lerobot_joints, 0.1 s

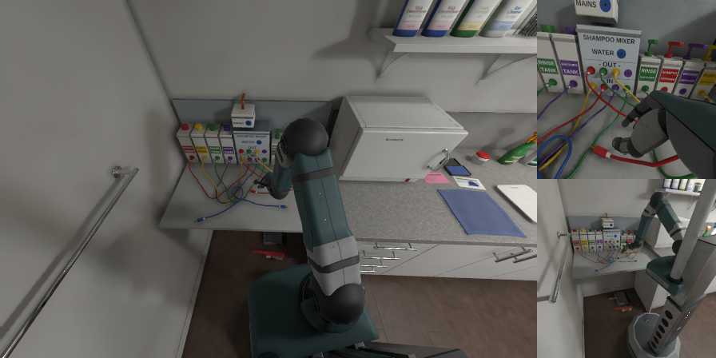R joints -7 43 123 -37 49, 611 100 929, 33 50 -81, 86 -51 4, 13, tips 15 27 124, 15 67 126, 6 44 74. Torso joints 712. Base. Head -10 49. Camera 17 160 1661, 64 -11 -76, -17 -99 0
{"j1.pos": -6.6, "j2.pos": 43.0, "j3.pos": 122.8, "j4.pos": -37.3, "j5.pos": 49.1, "grip.pos": 13, "thumb_x.pos": 15.1, "thumb_y.pos": 27.4, "thumb_z.pos": 124.1, "index_x.pos": 15.4, "index_y.pos": 66.5, "index_z.pos": 125.5, "middle_x.pos": 6.5, "middle_y.pos": 43.7, "middle_z.pos": 74.3, "t1.pos": 712.2, "forward.pos": 0.0, "left.pos": 0.0, "turn_left.pos": 0.0, "pan.pos": -9.7, "tilt.pos": 49.3}

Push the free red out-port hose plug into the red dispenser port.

{"j1.pos": -6.9, "j2.pos": 44.0, "j3.pos": 121.7, "j4.pos": -36.8, "j5.pos": 48.8, "grip.pos": 14, "thumb_x.pos": 15.3, "thumb_y.pos": 26.7, "thumb_z.pos": 124.1, "index_x.pos": 14.9, "index_y.pos": 66.7, "index_z.pos": 125.2, "middle_x.pos": 6.4, "middle_y.pos": 43.7, "middle_z.pos": 74.3, "t1.pos": 712.2, "forward.pos": 0.0, "left.pos": 0.0, "turn_left.pos": 0.0, "pan.pos": -9.8, "tilt.pos": 49.3}
